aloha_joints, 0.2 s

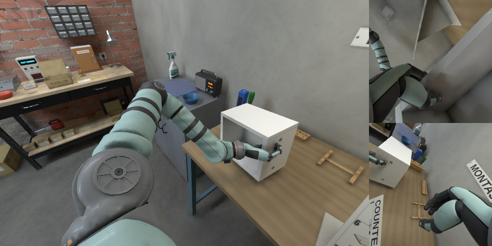R joints 98 47 -57 61 -108 93 140, 605 -125 390, 0 0 -100, 64 77 0, 18, tips 12 24 105, 20 55 106, 5 54 106. L joints 77 74 -108 117 93 57 -123, 529 191 192, 100 -4 -3, 3 99 -16, 10, tips 14 -27 104, 20 -49 105, 3 -50 105. Torso joints 318. Base. Head 54 35. Camera 77 75 582, 45 66 -60, 81 -59 -5
[1.344, 1.289, -1.882, 2.046, 1.626, 0.991, -2.148, 0.13, 0.014, -0.027, 0.104, 0.020, -0.049, 0.105, 0.003, -0.050, 0.105, 1.713, 0.827, -0.994, 1.063, -1.880, 1.617, 2.438, 0.23, 0.012, 0.024, 0.105, 0.020, 0.055, 0.106, 0.005, 0.054, 0.106, 0.318, 0.000, 0.000, 0.000, 0.942, 0.611]

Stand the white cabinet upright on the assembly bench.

[1.342, 1.269, -1.860, 2.106, 1.689, 1.027, -2.231, 0.00, 0.017, -0.057, 0.089, 0.017, -0.030, 0.096, 0.004, -0.039, 0.100, 1.711, 0.829, -0.993, 1.066, -1.880, 1.616, 2.439, 0.23, 0.012, 0.024, 0.105, 0.020, 0.055, 0.106, 0.005, 0.055, 0.106, 0.318, 0.000, 0.000, 0.000, 0.941, 0.611]
